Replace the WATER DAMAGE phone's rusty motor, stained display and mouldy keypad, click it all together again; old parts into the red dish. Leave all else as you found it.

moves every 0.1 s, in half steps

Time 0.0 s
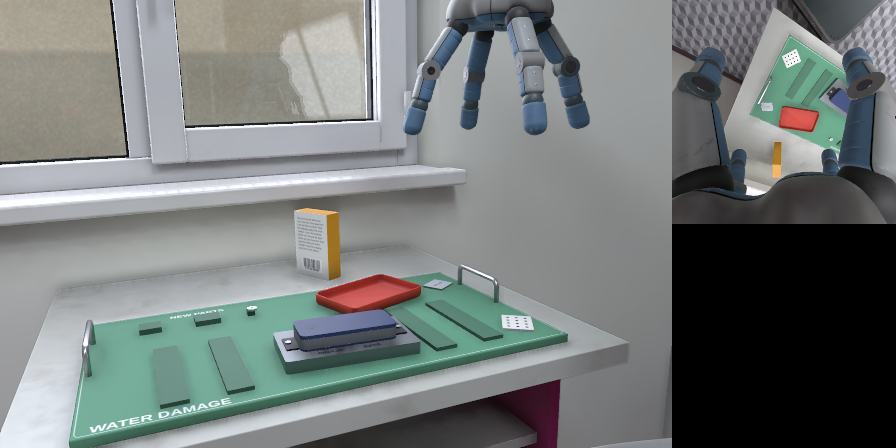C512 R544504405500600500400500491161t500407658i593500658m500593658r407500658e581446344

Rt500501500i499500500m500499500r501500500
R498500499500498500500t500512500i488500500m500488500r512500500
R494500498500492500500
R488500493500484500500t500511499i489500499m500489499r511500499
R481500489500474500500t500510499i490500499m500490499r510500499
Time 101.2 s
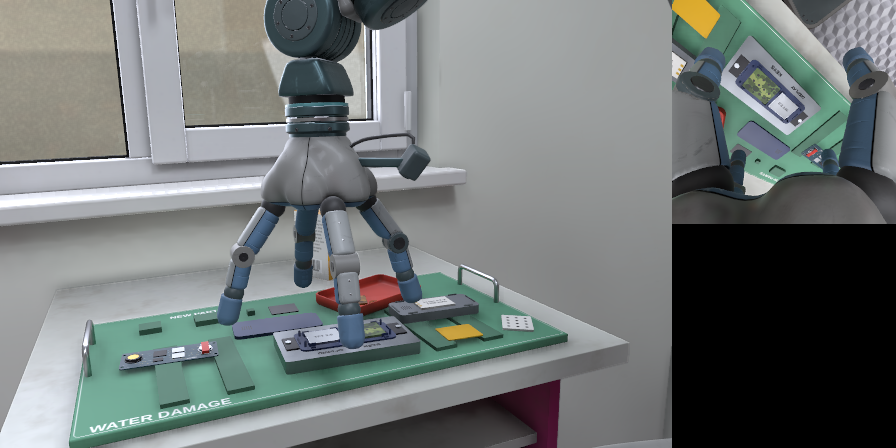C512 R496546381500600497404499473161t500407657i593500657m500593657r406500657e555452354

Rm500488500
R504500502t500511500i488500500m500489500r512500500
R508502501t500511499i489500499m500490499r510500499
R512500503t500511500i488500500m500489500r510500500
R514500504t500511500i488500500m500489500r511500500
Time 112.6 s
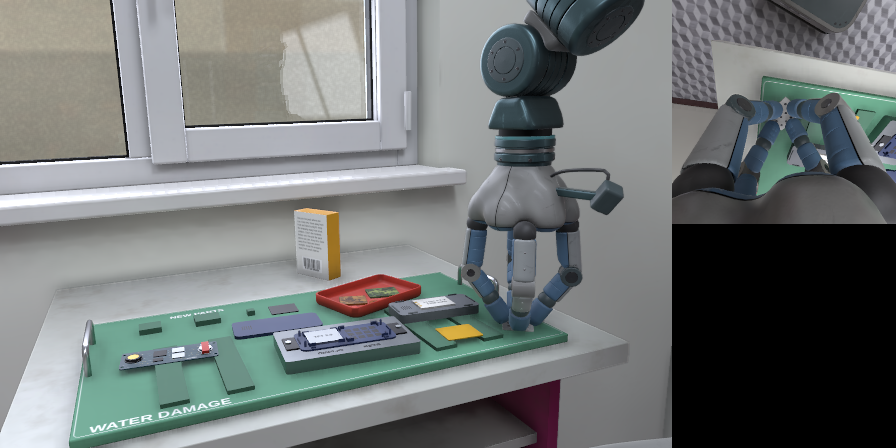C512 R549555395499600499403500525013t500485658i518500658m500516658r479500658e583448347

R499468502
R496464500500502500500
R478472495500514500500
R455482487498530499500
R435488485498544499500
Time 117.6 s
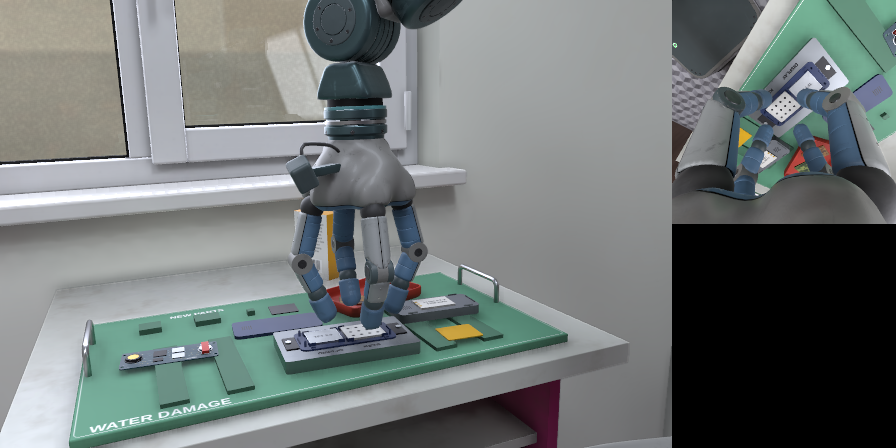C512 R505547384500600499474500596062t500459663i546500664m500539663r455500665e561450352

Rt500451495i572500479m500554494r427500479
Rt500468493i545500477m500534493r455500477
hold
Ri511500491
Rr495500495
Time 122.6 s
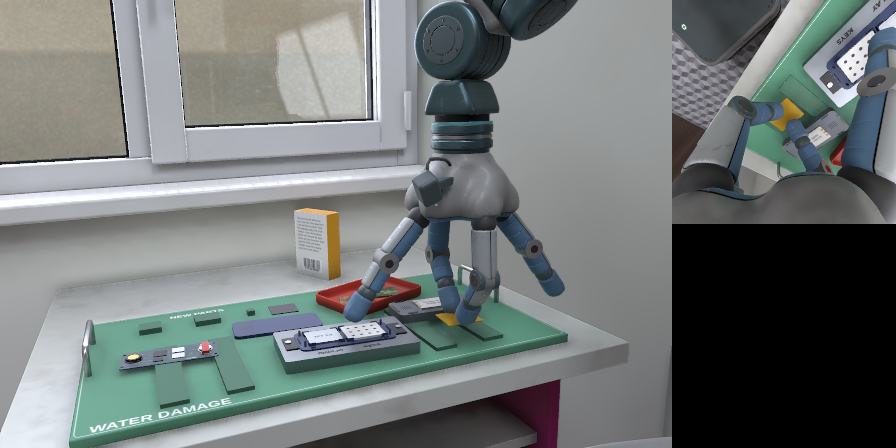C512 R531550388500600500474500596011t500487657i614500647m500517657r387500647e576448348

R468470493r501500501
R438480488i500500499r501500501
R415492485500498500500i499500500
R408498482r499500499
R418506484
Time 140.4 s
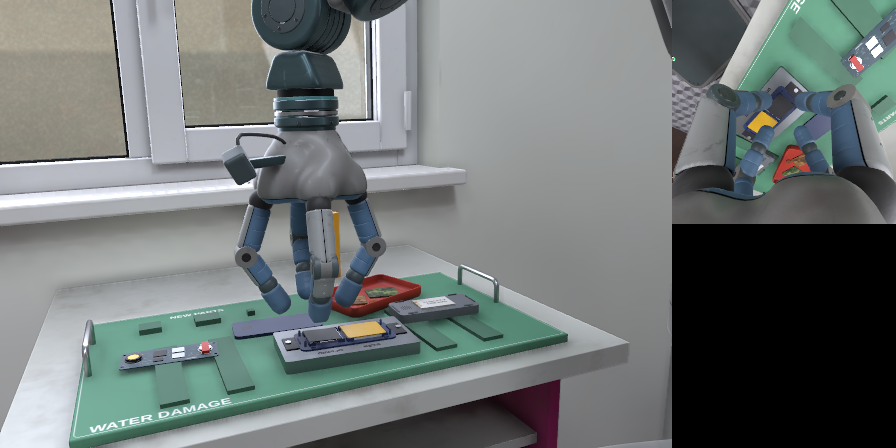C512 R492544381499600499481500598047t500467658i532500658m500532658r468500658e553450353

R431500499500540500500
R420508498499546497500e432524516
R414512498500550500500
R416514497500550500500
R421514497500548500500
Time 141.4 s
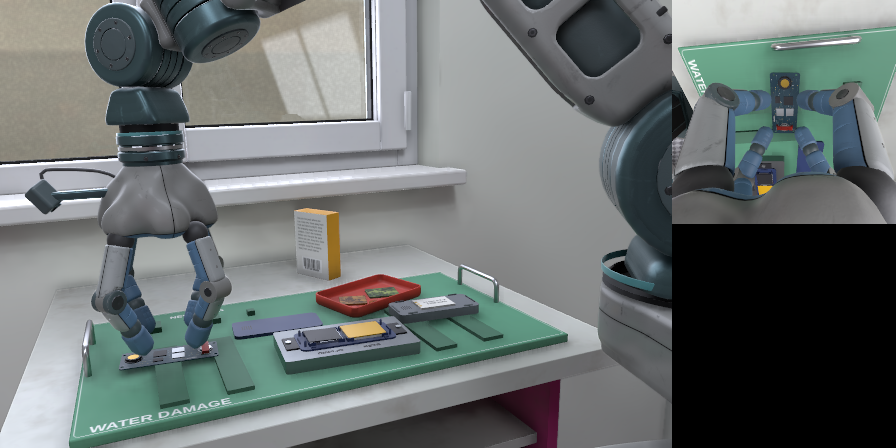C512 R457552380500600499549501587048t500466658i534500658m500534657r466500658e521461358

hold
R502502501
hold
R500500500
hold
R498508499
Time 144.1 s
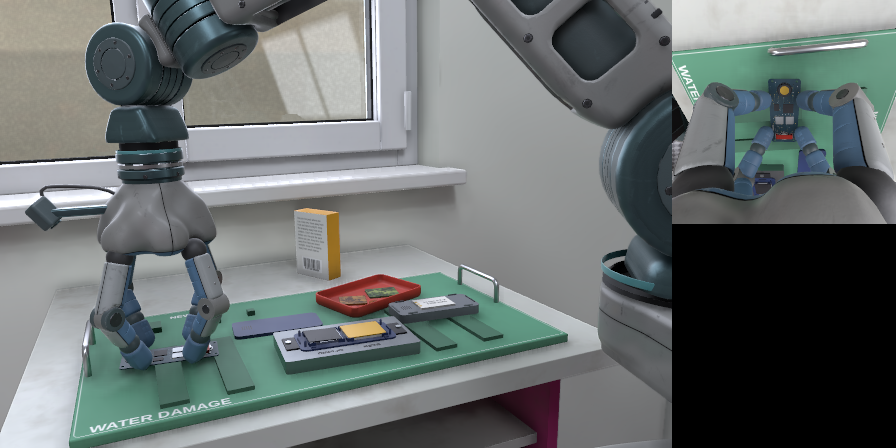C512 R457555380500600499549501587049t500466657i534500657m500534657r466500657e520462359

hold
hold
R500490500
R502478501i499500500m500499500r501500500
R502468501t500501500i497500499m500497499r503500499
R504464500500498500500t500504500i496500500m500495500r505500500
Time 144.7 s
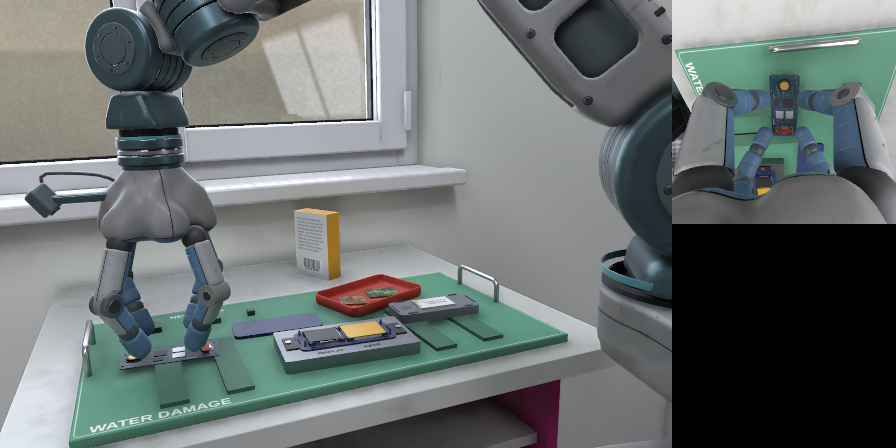C512 R457551380500600499549501587049t500466657i533500657m500534657r466500657e521461358

R524470499500486500500t500511500i489500500m500488500r512500500
R548480501500472500500t500511500i490500500
R568488503500460500500t500511500i489500500m500490500r510500500
R579494503500454500500t500502499i497500499m500497499r503500499
R584496501500450500500t500503500i497500500m500497500r503500500
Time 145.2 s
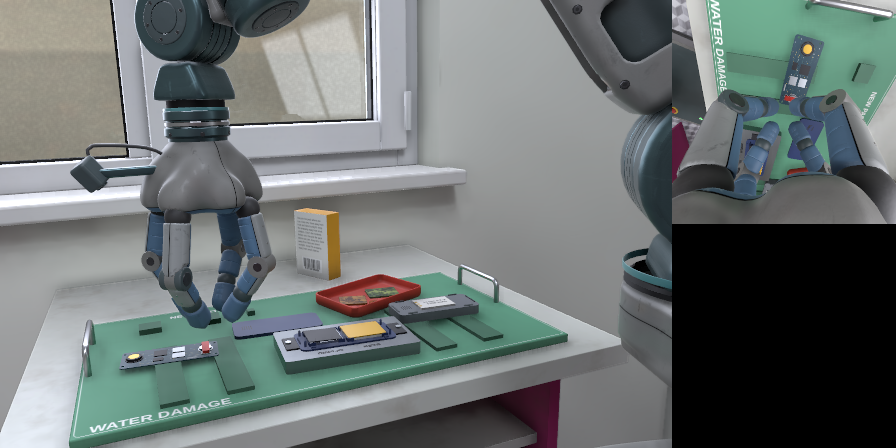C512 R470546381499600500523501597024t500479657i521500657m500521657r479500657e534456357

R584498501500450500500t500502499i498500499m500497499r503500499
R580500502500452500500t500502500
R575502502498456499500t500499500i499500500m500499500r501500500
R563506501499464497500t500501500i499500500m500498500r501500500
R547510503501472498500t500499500i501500500m500499500
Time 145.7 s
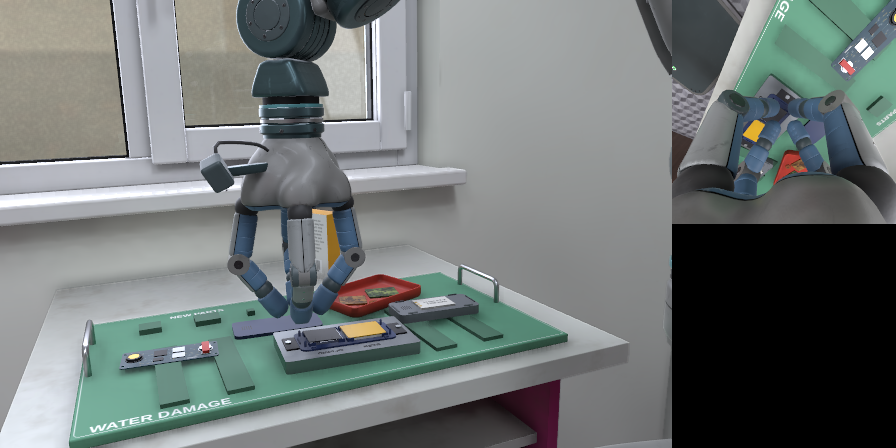C512 R491546381499600499481500598021t500479657i520500656m500519657r481500657e551451354

R528514501500482500500t500501500i499500500
R513514501m500499500r501500500
R504510502t500501500
Rt500501501i500500501m500501501r499500501
Rt500501500i499500500m500498500r501500500
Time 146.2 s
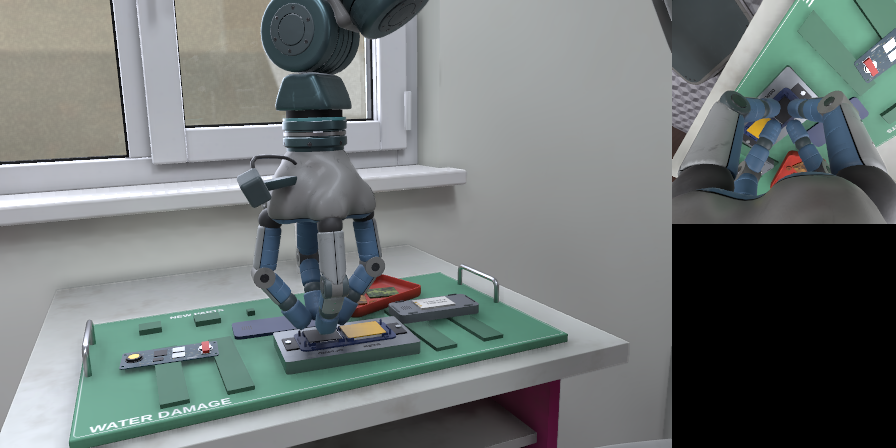C512 R495549381499600499473500596018t500481657i519500657m500518657r481500657e553451354

Rt500499500i501500500m500501500r499500500
R498500499500498500500t500500501i500500501m500501500r499500500
R501506498t500500501
R501514498500498500500
R500514500500498500500
R500508500
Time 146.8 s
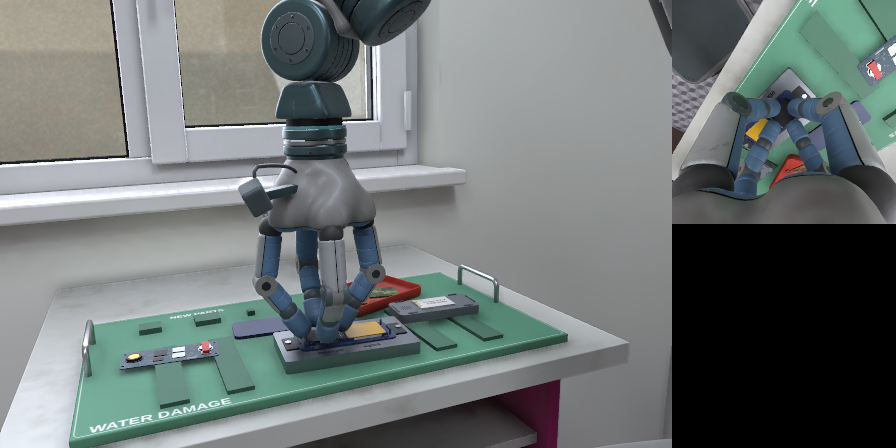C512 R495551381499600499472500596019t500481658i519500658m500519657r481500657e552451354

hold
hold
Rt500506499i494500499m500496500r504500500
hold
Rt500506499m500496500r504500500
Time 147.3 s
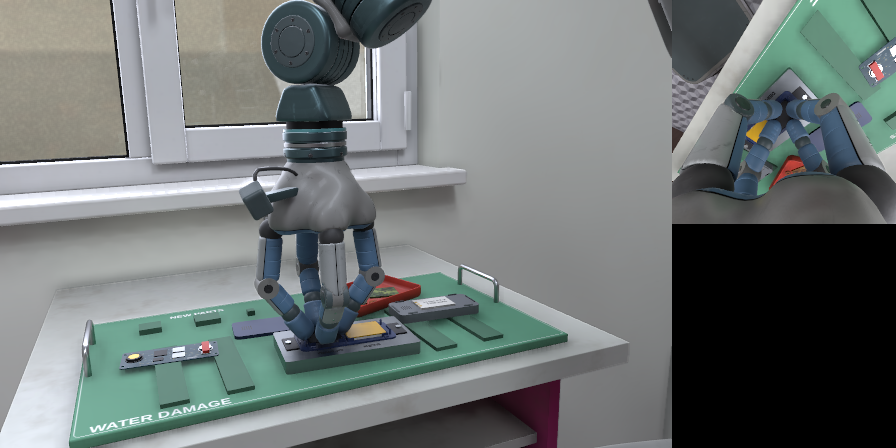C512 R495552381499600499472500596013t500485657i516500657m500516657r482500658e552451354

Rt500505500i495500500m500495500r499500500
Ri501500500
Rt500501499i497500498m500497498r504500498
R500502500t500502498i496500497m500496497r507500497
hold
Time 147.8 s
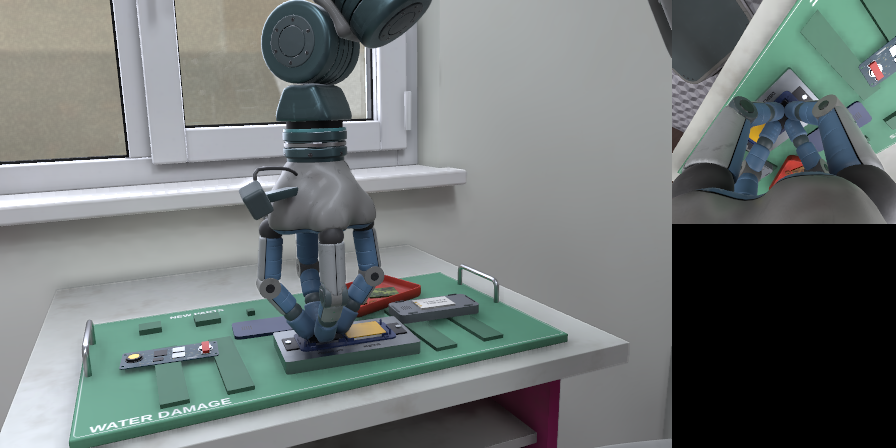C512 R495552381499600499472500596008t500487657i514500657m500514657r482500658e552451354

Rr506500498
Rt500502499
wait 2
R500500500
R502500501
R502502501
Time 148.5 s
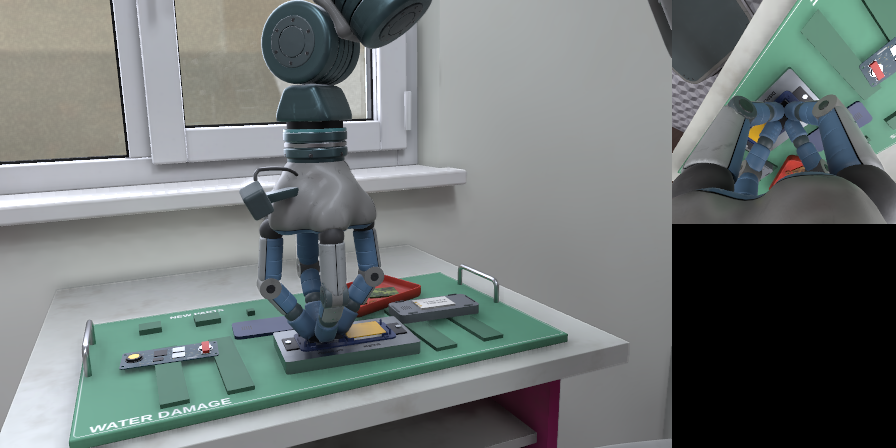C512 R495552381499600499472500596009t500487657i514500657m500515657r483500658e552451354

hold
hold
R498500499
hold
R496500498
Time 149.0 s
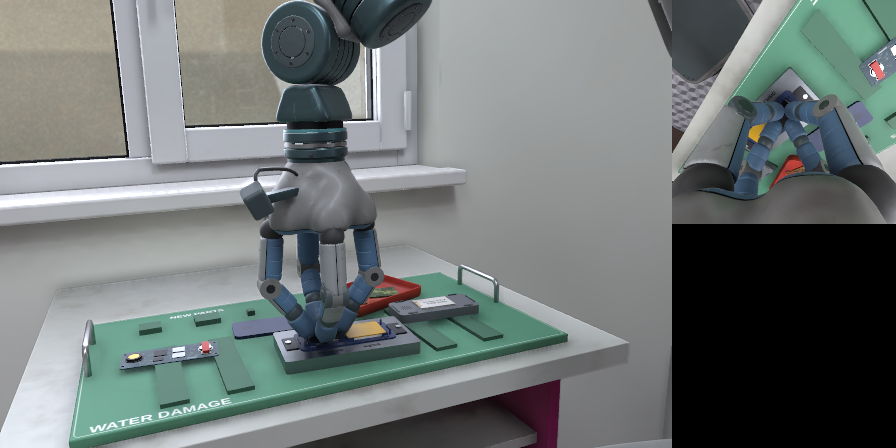C512 R495552381500600499472500596009t500487657i514500657m500515657r483500658e552451354

hold
hold
hold
R496502498
hold
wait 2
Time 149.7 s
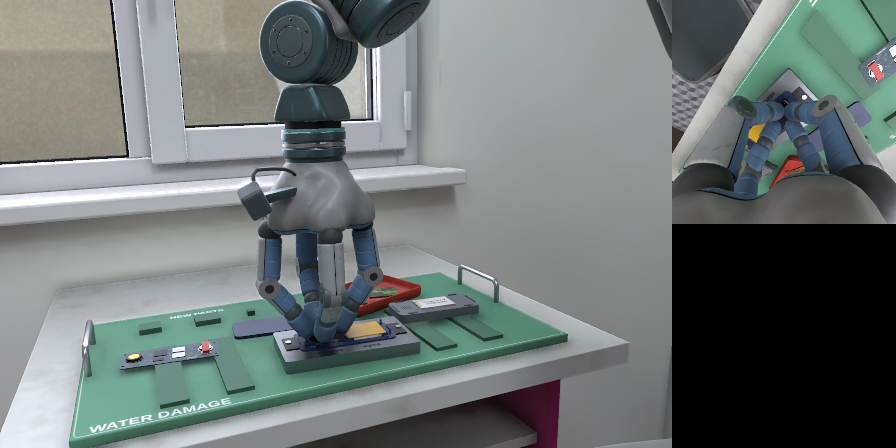C512 R495552381500600499472500596009t500487657i514500657m500515657r482500658e552451354

Rt500501499i497500499m500497499
Rt500498499i501500499m500500499r503500498
Rt500495500i504500501m500504500r500500499
Rt500494501i506500501m500505501r499500500
Rt500496501
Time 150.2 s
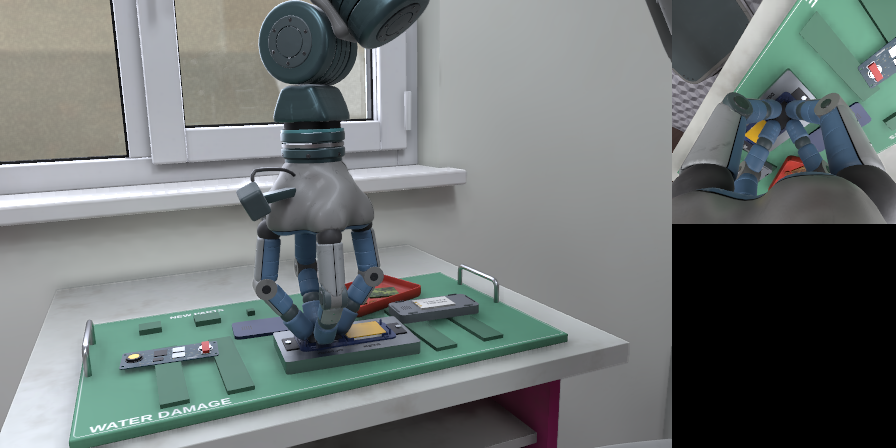C512 R495552381500600499472500596017t500482657i517500657m500518657r480500658e552451354

R500500500
Rm500501500r501500499
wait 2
R500490500t500488500i511500500m500511500r489500499
R500478500t500485500i514500500m500515500r483500499
R500468500i513500500m500513500r486500500
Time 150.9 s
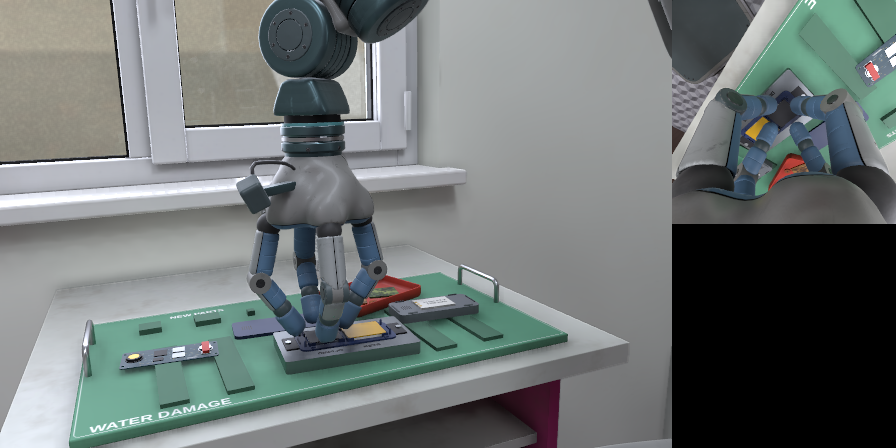C512 R495550381499600499472501596036t500472658i527500658m500527658r473500657e553451354

R496466500500502500500r493500501
R476476501500514500500
R452488501501530498500
R428500500501542498500r501500500e444520513
R420508498500548500500
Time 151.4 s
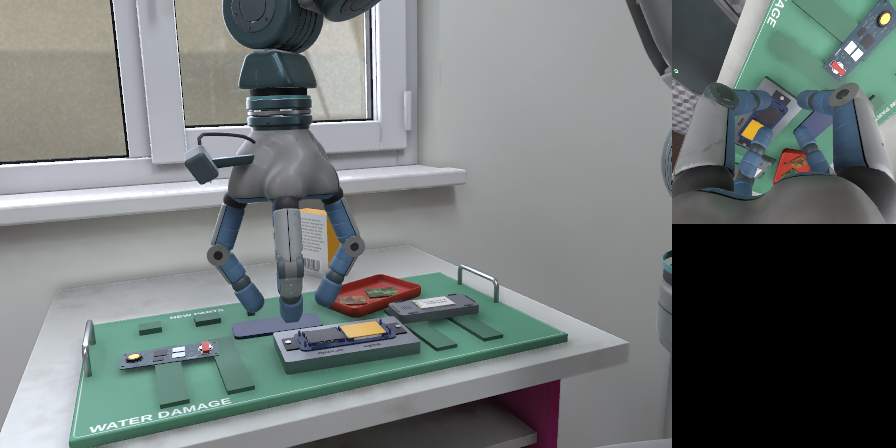C512 R485544381500600500491500600049t500466658i534500658m500534658r466500658e547452355

R418512498500550500500
R414512498500550500500
R418514498499548502500
R426516499499544502500
R439518500502536501500
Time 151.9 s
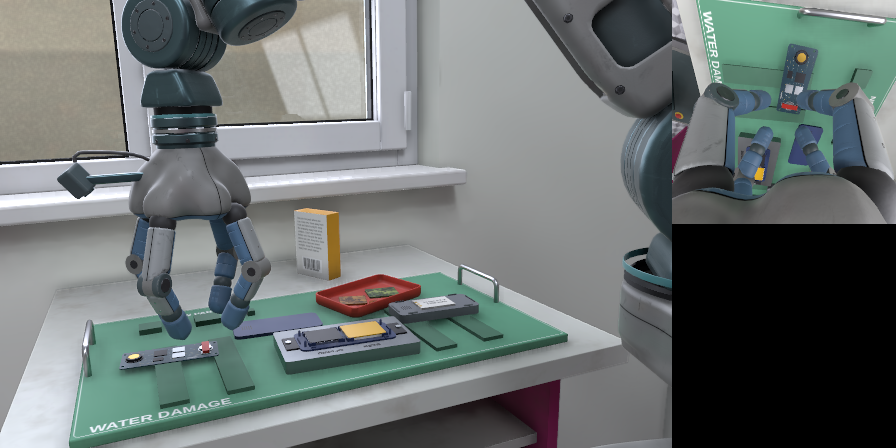C512 R463548380500600499535501593049t500466658i534500658m500534658r466500658e527459358

R452518499502528501500
R474516500501518503500
R489516500
R498510499500502500500
hold
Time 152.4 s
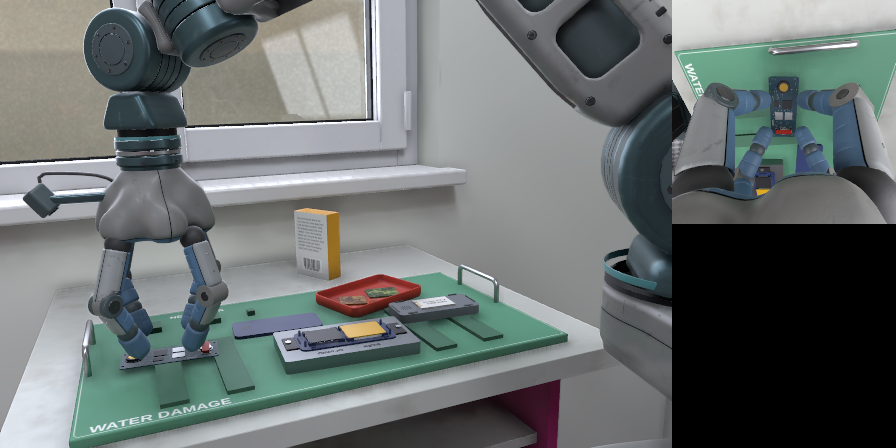C512 R456552380500600499549501587049t500466658i534500658m500534658r466500658e520462358

hold
hold
R502508501
R502514501500502500500
R502514501
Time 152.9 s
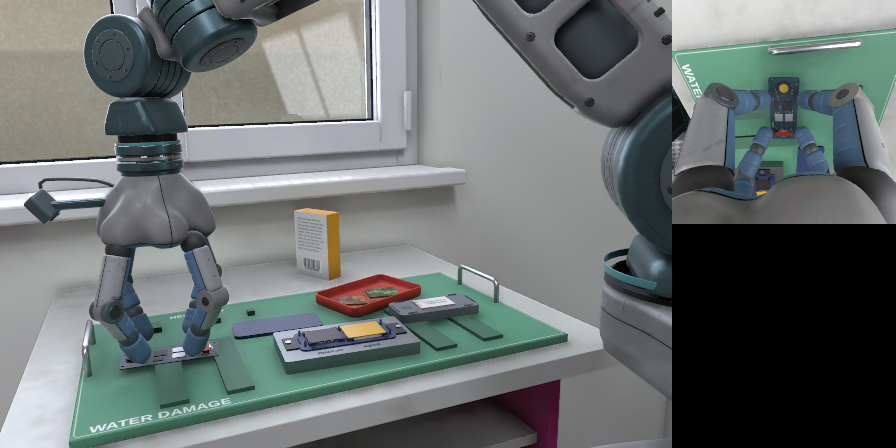C512 R457554380500600499549501587049t500466658i534500658m500534658r466500658e520462359

R501508498
R501504498
hold
hold
Rt500505500i494500500m500494500r506500500
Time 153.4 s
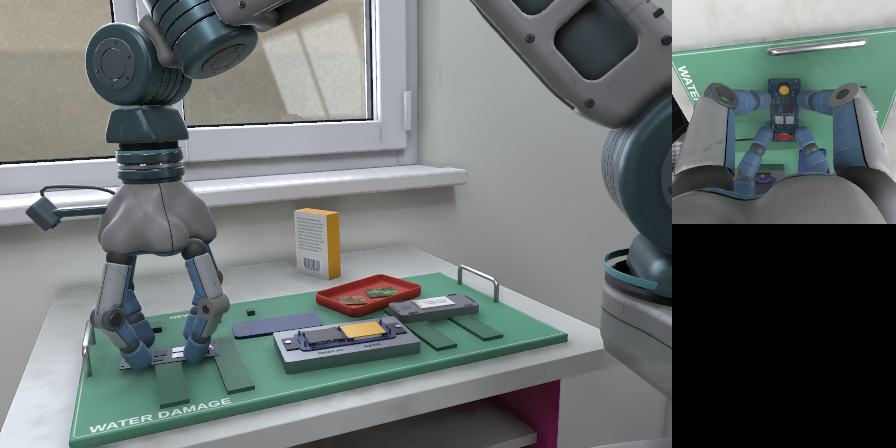C512 R457555380500600499550501587049t500466658i534500658m500534658r466500658e520462359

hold
Rt500505500
Rt500505500i494500500
Rt500502499i498500499m500497499r502500499
hold
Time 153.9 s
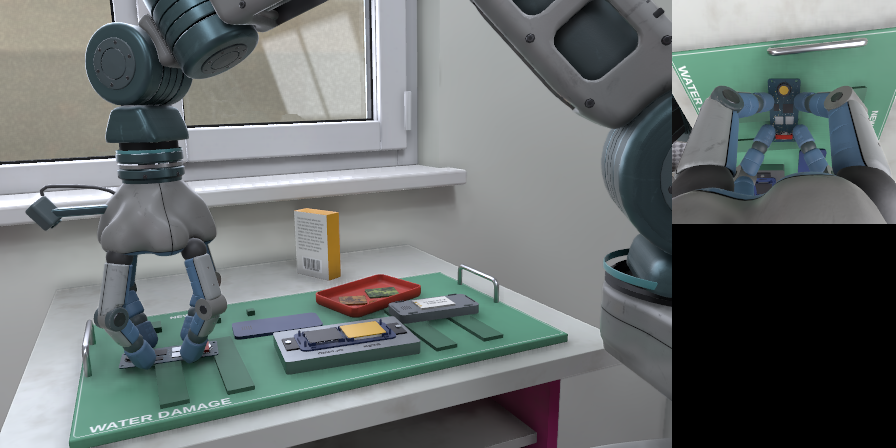C512 R457555380500600499550501587040t500471658i530500658m500530658r471500658e520462359

Rr502500499
Ri498500499m500498499
hold
R500498500
R500488500
R500478500
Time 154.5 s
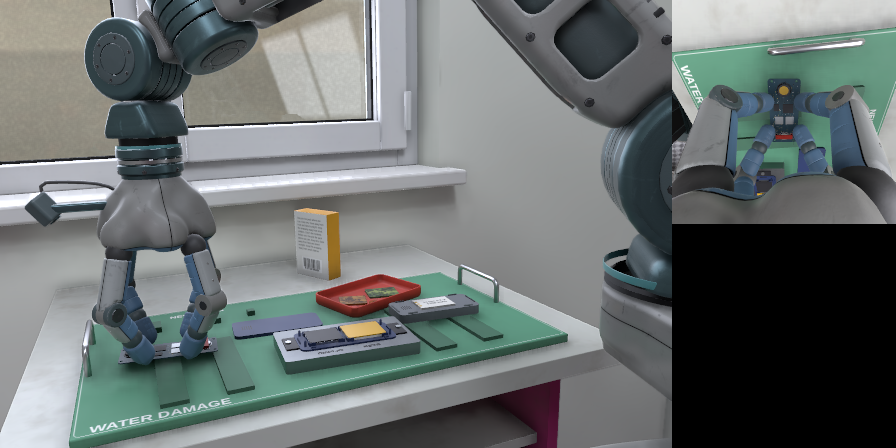C512 R457553380500600499550501587040t500470657i530500658m500530658r470500658e520462359

R500470500
R504466502
R529470504
R557480505
R581490504
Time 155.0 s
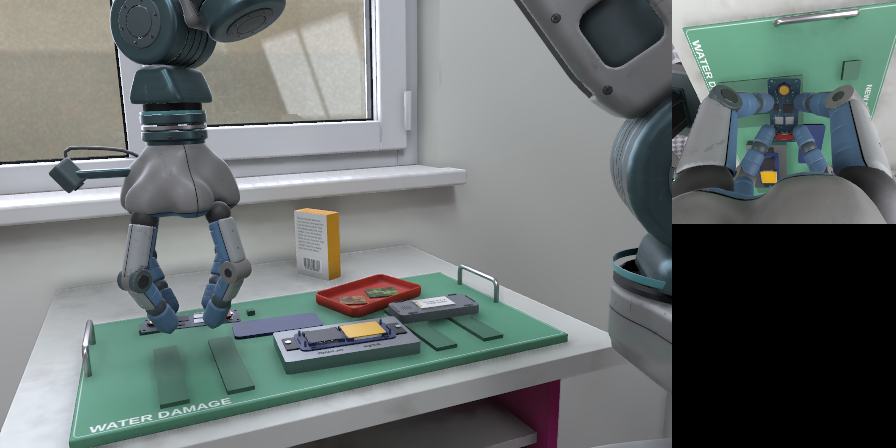C512 R465546381500600500550501587040t500470657i530500658m500530658r470500658e527458358

R592496505
R598498505
R598500505500498500500
R593502505
R587504505
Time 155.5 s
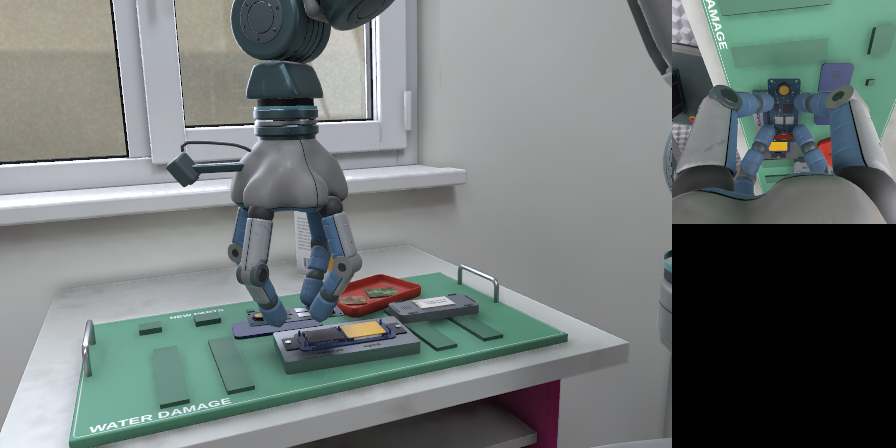C512 R491547382499600500549501587040t500470657i530500658m500530658r470500658e548451354

R572508505
R554512501
R530514502
R513514501
R504510502
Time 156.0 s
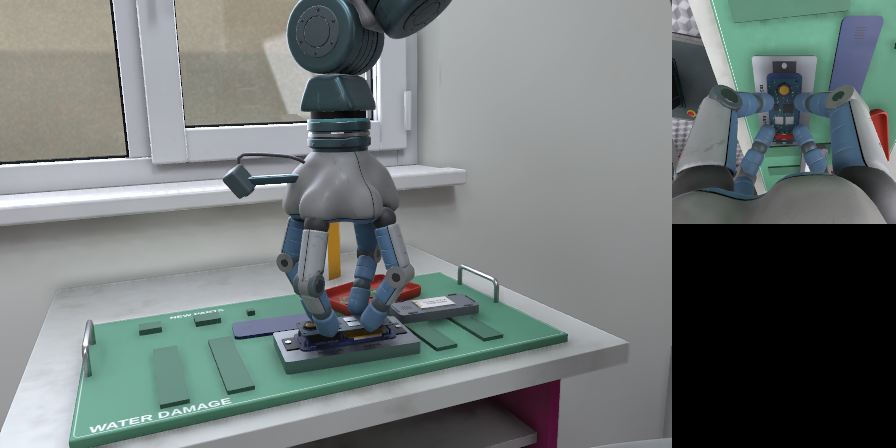C512 R501550383499600500549501587040t500470657i530500658m500530658r470500658e557450353

hold
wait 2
R498502499
R498506499
R500506500
R500504500
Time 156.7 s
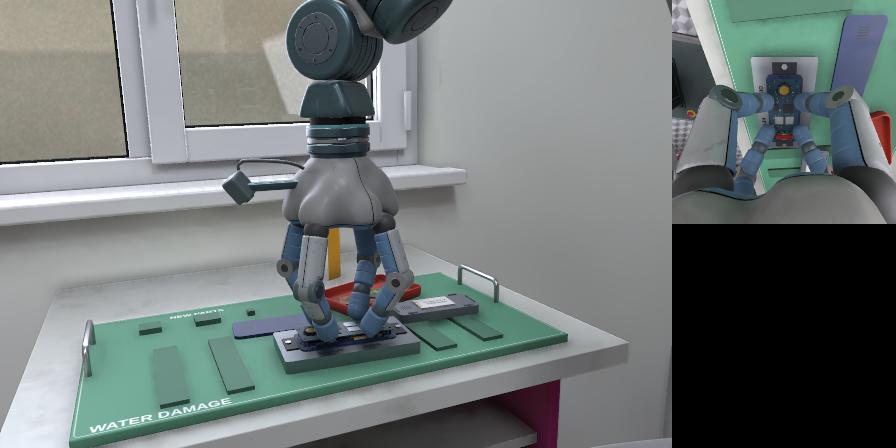C512 R501551383500600500549501587040t500470657i530500658m500530658r470500658e556450353

R500504500
R500506500
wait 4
Rt500499500i500500499m500500499r500500499
Rt500497500i502500500m500502500r497500500
Rt500496500i504500500m500504500r496500500
Rt500496500i504500500m500505500r495500500
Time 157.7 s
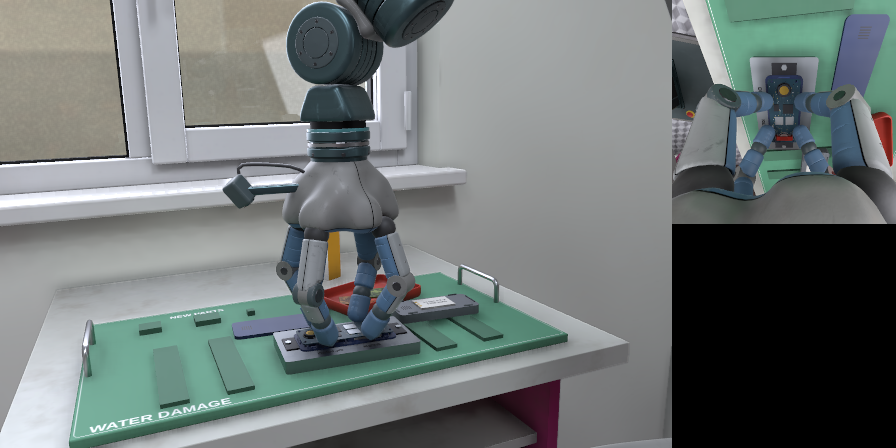C512 R501552383500600500549500587043t500468657i531500657m500530657r469500657e556450354

Ri504500500
Ri502500500m500503500r498500500
Rm500501500
hold
hold
R500490500
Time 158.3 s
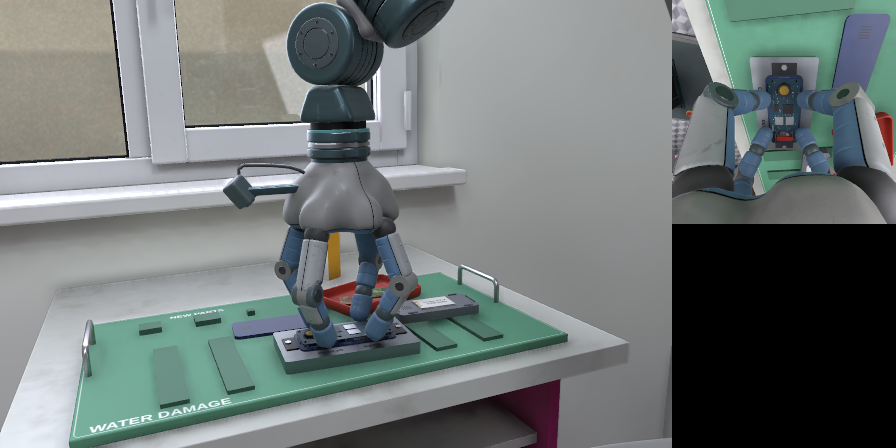C512 R501552383500600500549501587050t500466657i534500657m500535657r466500657e555450354

R500482500
R501478503
R501478507
R501486522
R503496534
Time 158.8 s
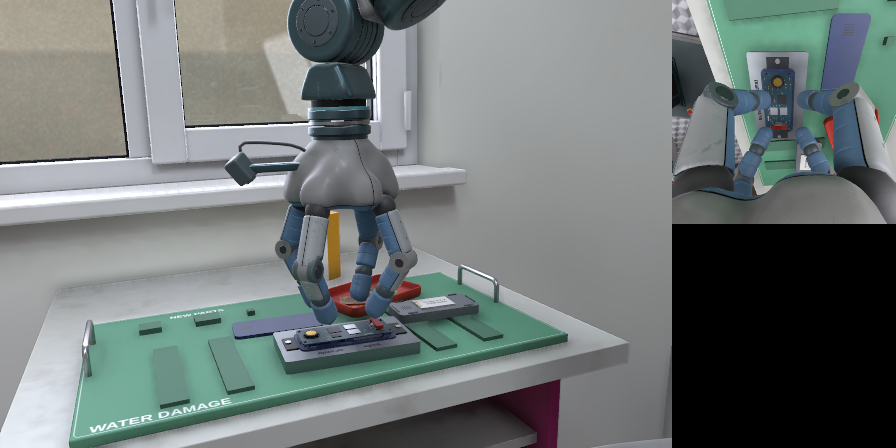C512 R501547386499600500549501587050t500466657i534500657m500535657r466500657e557449353

R503506529
R503510519
hold
hold
hold
R500504500
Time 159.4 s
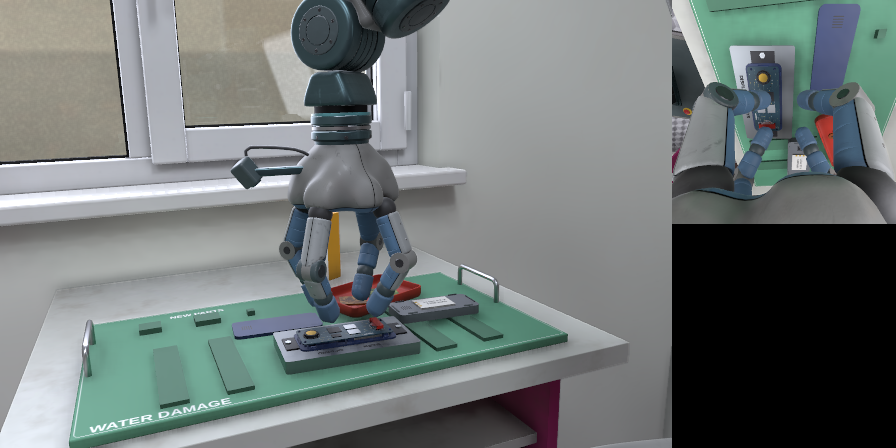C512 R501548389499600500549501587050t500466657i534500657m500535657r466500657e556450355

R500508500
R500510500
R500512500
R500514500e500510504
R500516500
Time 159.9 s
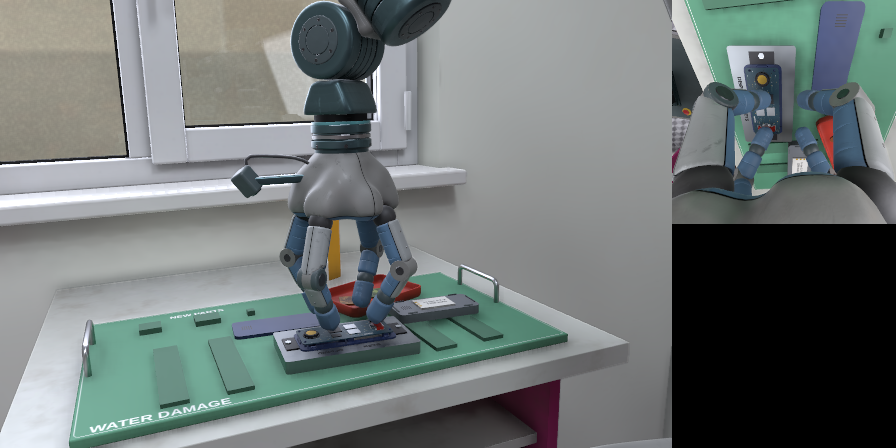C512 R501550389500600499549500587050t500466657i534500657m500535657r466500657e555451356

R498520499r500500501
R497522501
R497522501r498500503
R497520501
R497512501r497500504
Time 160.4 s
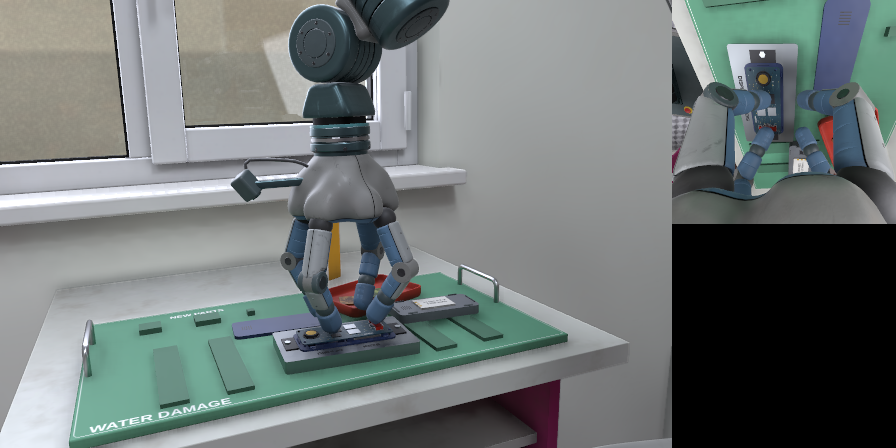C512 R502551389501600499549500587050t500466657i534500657m500535657r468500655e554452357

R497502501r496500505
R497492501
R499484502
R500480500
R500480500r501500499
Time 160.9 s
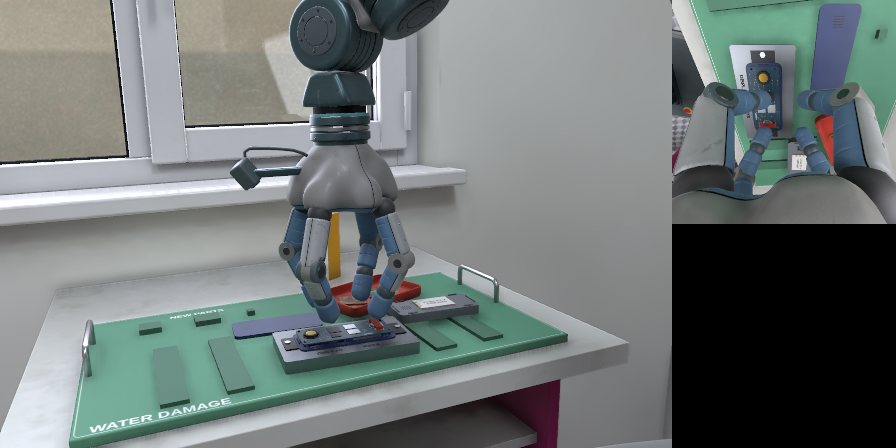C512 R501548389500600499549501587050t500466657i534500657m500535657r464500660e556451355

R500488500r502500498
hold
hold
hold
R500490500t500496500i504500500m500504500r495500499
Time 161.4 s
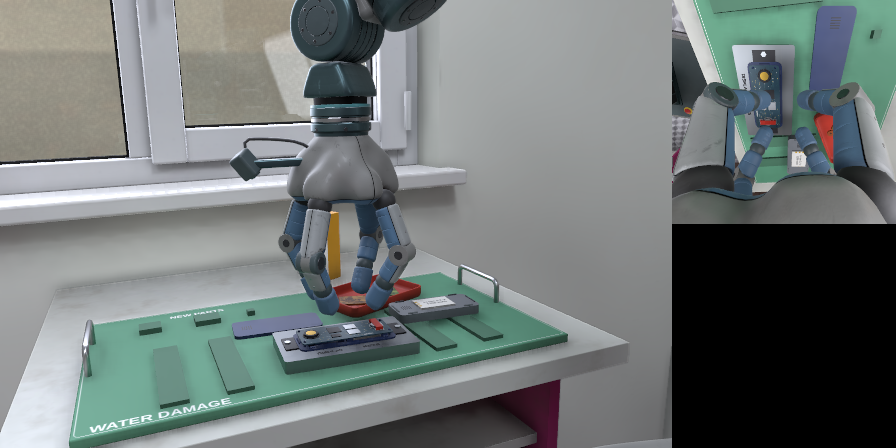C512 R501546389500600500549501587050t500466657i534500657m500535657r466500658e557451355

R500478500r495500500
R500468500r496500500
R504466502
R522480514
R545498526
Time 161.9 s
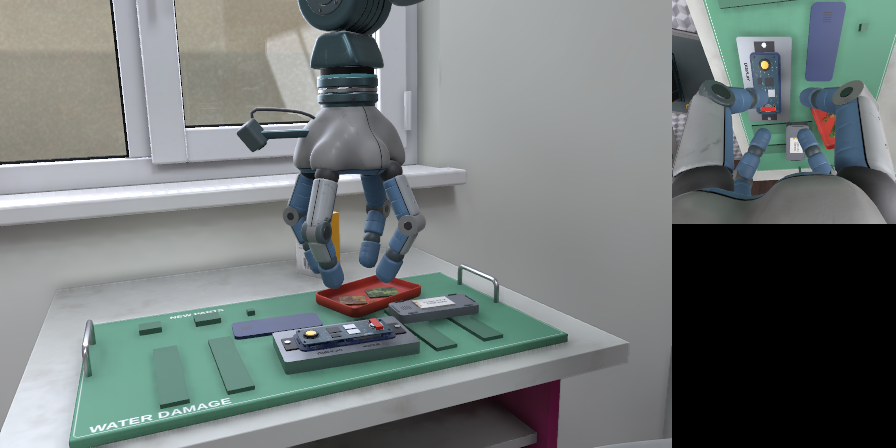C512 R505540391499600500549501587057t500462657i538500657m500538657r462500658e560449354

R565514537
R574522541
R574528541
R567528537
R555528530
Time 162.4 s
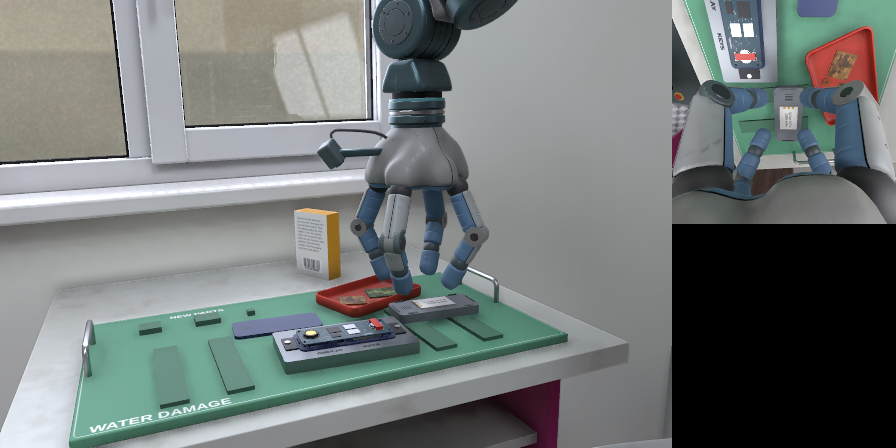C512 R523546402499600499549501587058t500462657i538500657m500538657r462500658e568450355

R541526522
R523524512
R508518506
hold
R500502500
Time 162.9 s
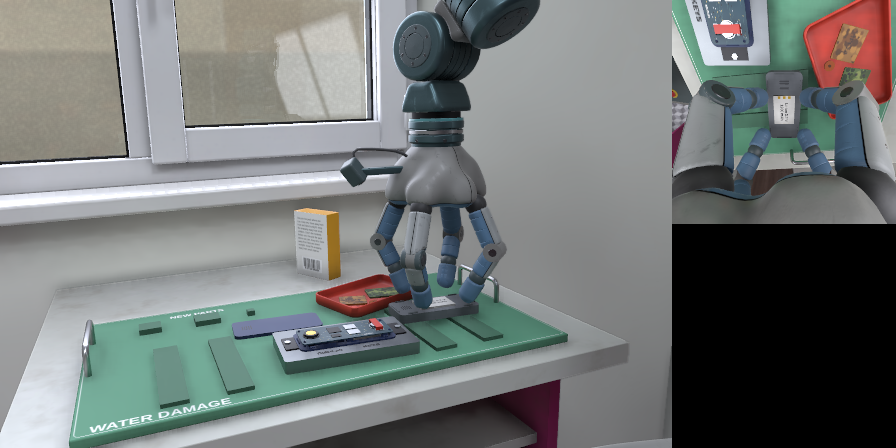C512 R527551404499600500549501587058t500462657i538500657m500538657r462500658e569450357

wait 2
R498502499
R496506498
R496510498
R498510499
R500508500
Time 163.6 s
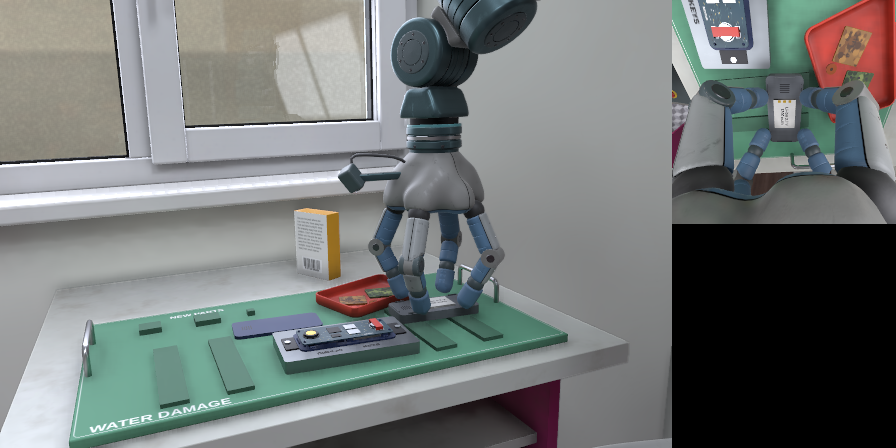C512 R527552404500600500549501587058t500462657i538500657m500538657r462500658e568451357

R500506500
R500504500
hold
hold
Rt500505500i495500500m500495500r505500500
hold
